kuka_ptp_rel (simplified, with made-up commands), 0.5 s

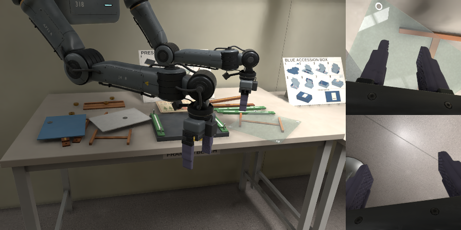R joints 34 -6 -7 59 -10 -93 22, 609 -134 98, 1 0 -100, 5 100 0, 94. L joints 27 6 7 70 16 -97 -9, 571 359 98, 0 0 -100, -27 96 0, 41. Torso joints 559. Base. Camera 902 -735 485, -50 79 -37, 84 54 3

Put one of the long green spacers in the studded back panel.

R: PTP_REL {A1 -0.05, A2 0.00, A3 0.00, A4 0.05, A5 0.00, A6 -0.02, A7 0.00}
L: PTP_REL {A1 -2.94, A2 5.12, A3 11.71, A4 1.72, A5 2.50, A6 -0.48, A7 0.21}
